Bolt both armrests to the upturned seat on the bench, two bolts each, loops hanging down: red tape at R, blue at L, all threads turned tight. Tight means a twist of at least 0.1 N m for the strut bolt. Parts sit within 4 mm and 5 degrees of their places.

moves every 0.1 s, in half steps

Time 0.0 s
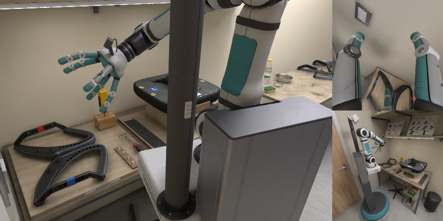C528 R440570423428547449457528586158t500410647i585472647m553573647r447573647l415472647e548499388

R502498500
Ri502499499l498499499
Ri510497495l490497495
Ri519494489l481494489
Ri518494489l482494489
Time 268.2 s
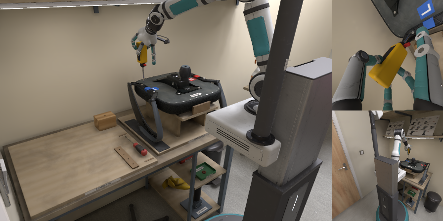C528 R469583582463575555419503441040t500470645i596469642m519520646r486522646l411471645e572504492

hold
Rr499476489
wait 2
R493492494
R484490489
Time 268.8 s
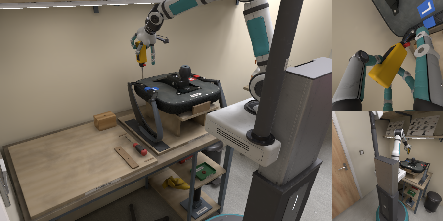C528 R468582581463575555419503441040t500470645i596469642m519520646r486522645l411471645e572504492

R487494491m498478490r498475490
R497500495
hold
hold
hold
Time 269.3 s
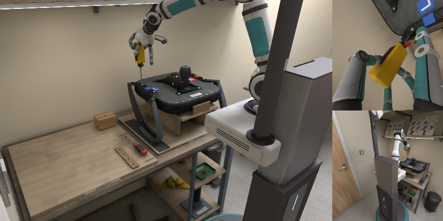C528 R466582580463575555419503441040t500470645i596469642m519520646r485522646l411471645e571504492

Rr497475489
hold
hold
R510498502
R513500505
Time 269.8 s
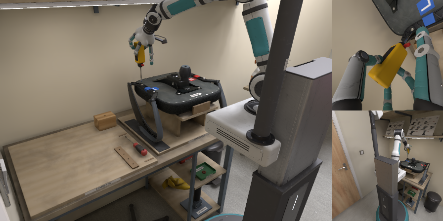C528 R466582580463575555419503441040t500470645i596469642m519520646r485522646l411471645e571504492

R511502504
R506504501
R502506498m497479490r497474489
R502506498
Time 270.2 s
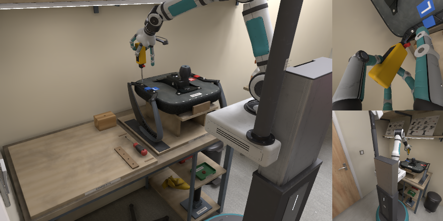C528 R467584581463575555419503441040t500470645i596469642m519521646r485522646l411471645e571504492

R504506499
R504506499
R504506499
R504506499
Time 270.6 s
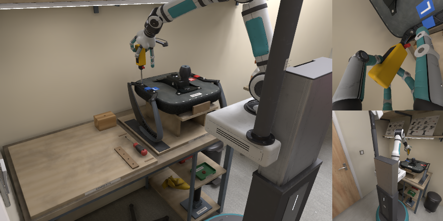C528 R467586581463575555419503441040t500470645i596469642m518521646r484521646l411471645e570505492

R504506499
R504508499
R502508498
hold
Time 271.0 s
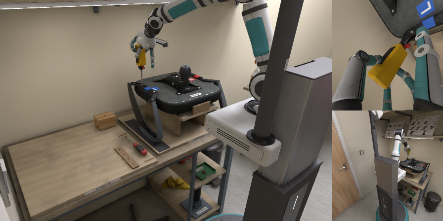C528 R467586581462574555419503441040t500470645i596469642m517521645r483521646l411471645e570505492

hold
hold
hold
hold
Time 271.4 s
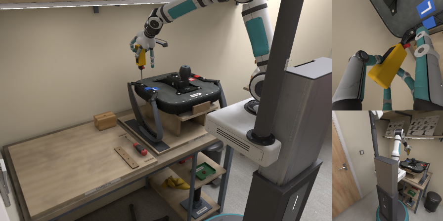C528 R467587581463574555419503441040t500470645i596469642m517521645r483521646l411471645e570505493

hold
hold
R504504499
hold
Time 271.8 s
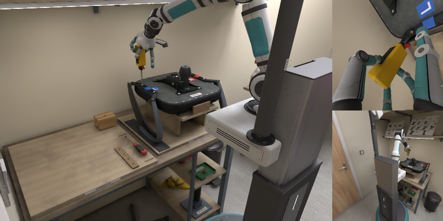C528 R467587581463574555419503441040t500470645i596469642m517521645r483521646l411471645e570505493

hold
hold
hold
hold
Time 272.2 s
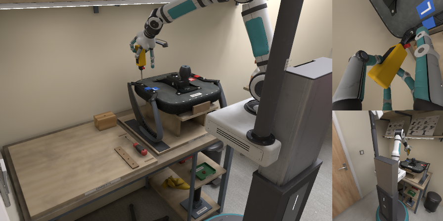C528 R467587581463574555419503441040t500470645i596469642m517521645r483521646l411471645e570505493

R504506499
Rm500478491r498474488
hold
hold
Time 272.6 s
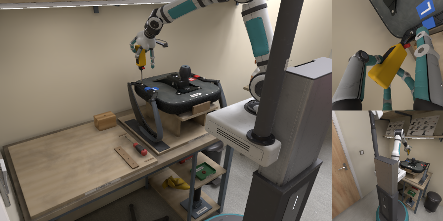C528 R467587581463574556419503441040t500470645i596469642m517521646r483521646l411471645e570505493

hold
hold
R504508499
hold
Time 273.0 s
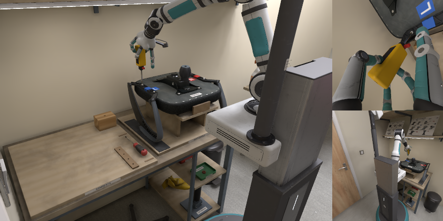C528 R467587581463574556419503441040t500470645i596469642m517521646r483521646l411471645e570505493

hold
R502508500
hold
hold
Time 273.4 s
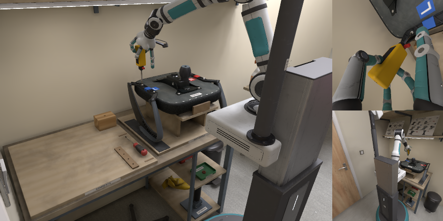C528 R467587581463574556419503441040t500470645i596469642m517521646r483521646l411471645e570505493

R504508499
hold
R504508499
hold
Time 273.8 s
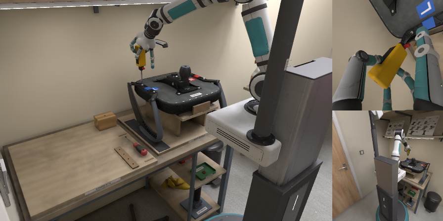C528 R467587581463574555419503441040t500470645i596469642m517521646r483521646l411471645e570505493

hold
hold
R504510499
R504510499
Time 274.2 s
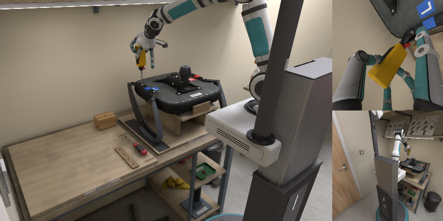C528 R467587581462574555420503440040t500468645i596469642m518519645r484521645l411471645e570505493

Rm499482492
hold
Rm497484493r494475490
R504512499
hold
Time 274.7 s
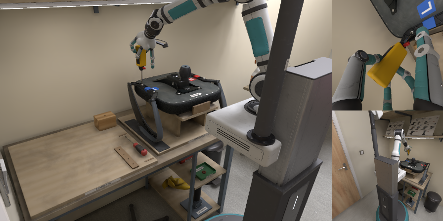C528 R467587581462574555420503440040t500467646i596469642m519517644r485520644l411471645e570505493

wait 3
Rm497485493r493475490
hold
hold
R506508499498492502500t501534479m496485493
R506502499498478502500
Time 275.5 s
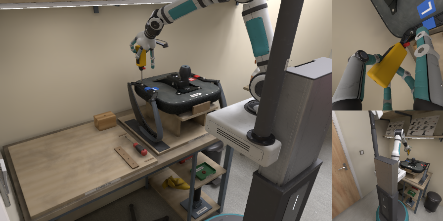C528 R467587581460574554422504437040t500468645i596469642m518518645r484520644l411471645e571505493

R506498499498476502500
R506496499498480502500
R504492499m499481492r498474489
R504490499
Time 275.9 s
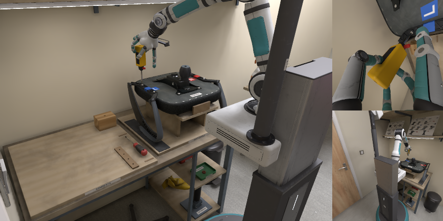C528 R468587581453575547432503427040t500470644i596469642m516521646r482521646l411471645e573504493

R502484498500500502500
R504480499
R506478499500506502500t501531482m500479491r499474488
R510472502499512504500
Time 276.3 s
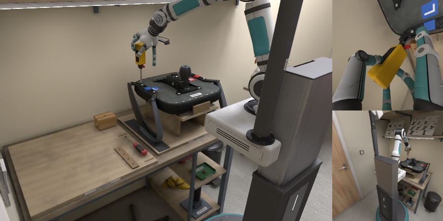C528 R468584580453575548431503428041t500470644i596469642m515522646r481520646l411471645e574503492

R516456503499520506500
R529442510499526506500
R552436523499522506500
R576438538499514504500m501478491r501475488
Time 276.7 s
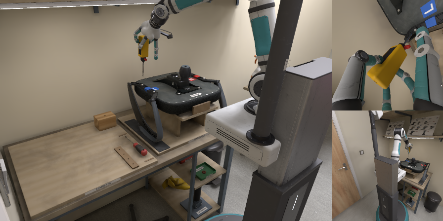C528 R472575582458573553421499438041t500470644i596469642m515522646r481520646l411471645e578502489

R593456554
R597474563
R597488567
R595490566
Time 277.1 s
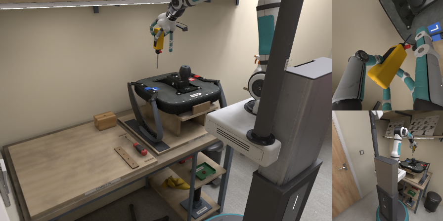C528 R494568596459573555419498442041t500470644i596469642m515522646r481520646l411471645e586500487

R597494567
R599494567
R597496567m501477490
R596500569
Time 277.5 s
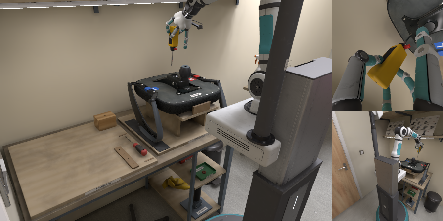C528 R515567611459573555419498441040t500470644i596469642m515522646r481520646l411471645e589500489

R596504569
R594508570
R588518569m502477490r502475488
R579532565
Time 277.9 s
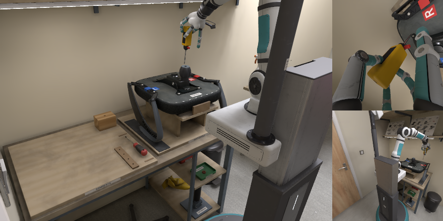C528 R534570626459573554419498441040t500470644i596469642m515522646r481520646l411471645e591502497

R554544548
R529550526
R513538509
R504524499
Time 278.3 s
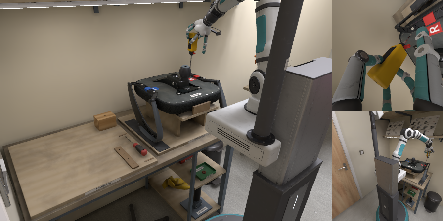C528 R542580634459573554419498441040t500470644i596469642m516522646r482520646l411471645e591504504

R503510496
hold
Rm502476490r503476488
hold
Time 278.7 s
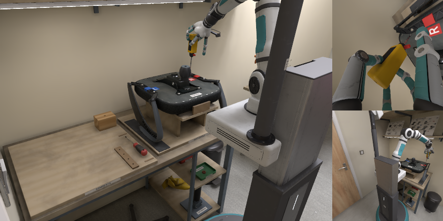C528 R542582633459573555419498442040t500470644i596469642m516521646r482520646l411471645e591504505

hold
hold
hold
R501496496
hold
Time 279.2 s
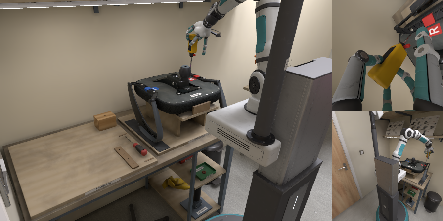C528 R542581633459573555419498442040t500470644i596469642m516521646r482521646l411471645e591504505

hold
hold
R505500503
R511506506
R509508506
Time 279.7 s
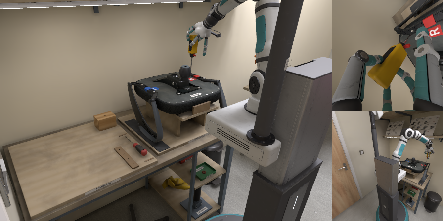C528 R543583634459573555419498442040t500470644i596469642m517521646r482521646l411471645e591504506

R504508501
R502506498
R503506496t500530483m501476489
R503506496
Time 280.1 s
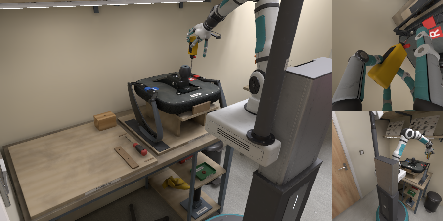C528 R543585635459573555419498442040t500469644i596469642m517521646r483521646l411471645e591505507

R501508496
R500508498
R500508498
R503512496
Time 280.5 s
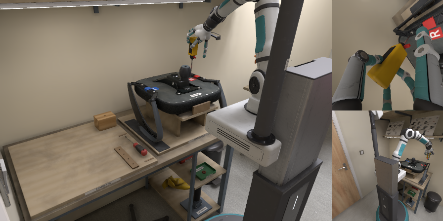C528 R543586635459573555419499442040t500469644i596469642m516521645r483520646l411471645e590505507

R503514496
hold
hold
hold
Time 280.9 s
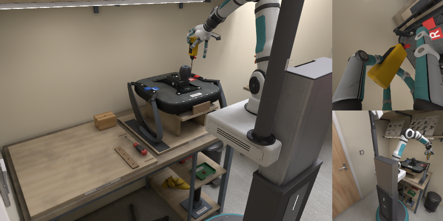C528 R544586634459572556419499442040t500469644i596469642m516520645r483520645l411471645e591505507

hold
hold
hold
hold
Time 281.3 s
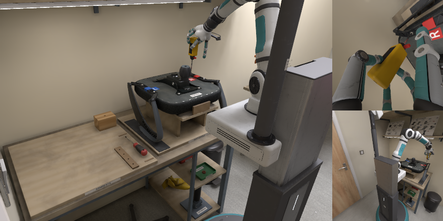C528 R544586634459572556419499442040t500469644i596469642m516520645r483520645l411471645e591505507

hold
hold
hold
hold
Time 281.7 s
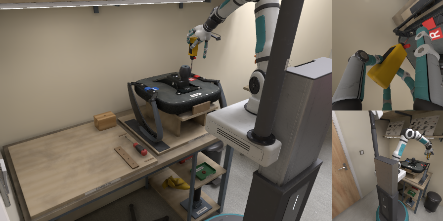C528 R544586634459573556419499442040t500469644i596469642m516520645r483520645l411471645e591505507

hold
R500510498m502477490r503476488
hold
R500512498
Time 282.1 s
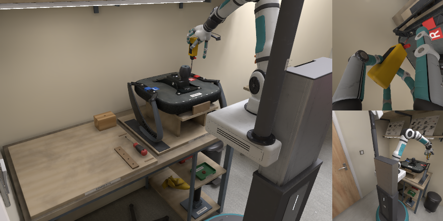C528 R543587635459573556419499442040t500469644i596469642m517520645r483520645l411471645e590505507

hold
hold
hold
R500512498
